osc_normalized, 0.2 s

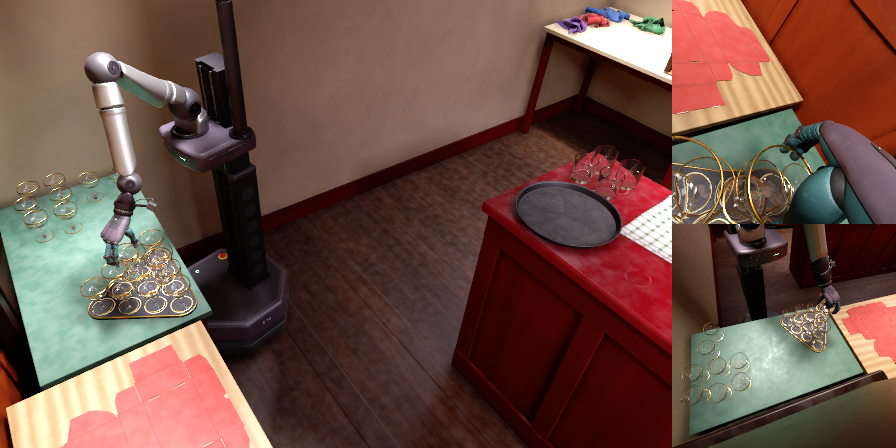R 496 228 240, 0 0 -100, 94 35 0, 81, tips 15 -2 125, 24 94 126, 6 94 125, -10 43 56, -22 42 51. Base. Camera 893 1605 1483, -53 -53 -66, -71 70 0

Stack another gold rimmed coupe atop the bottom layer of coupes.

[-0.025, 0.024, -0.058, -0.011, -0.009, 0.000, -0.38, -0.008, -0.001, 0.000, 0.000, -0.003, 0.007, 0.000, 0.000, 0.000, 0.000, 0.000, 0.000, 0.000, 0.000, 0.000, 0.000, 0.000, 0.000]
